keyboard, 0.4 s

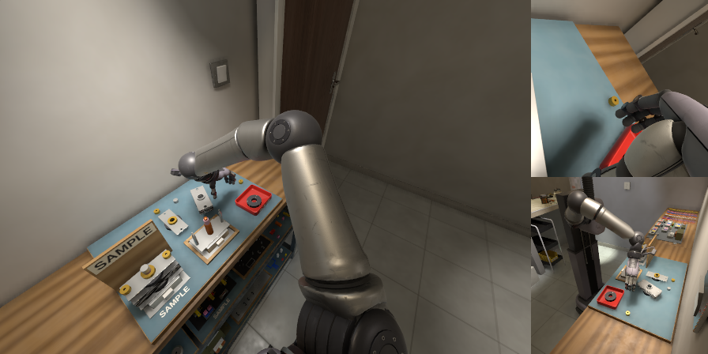R -155 484 477, 1 100 0, 42 0 91, 68, tips 13 -1 105, 18 79 105, 4 79 105, -11 80 102. Base. Camera 583, 0 67 74, 100 0 0

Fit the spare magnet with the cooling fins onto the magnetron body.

> a60 f11 e20
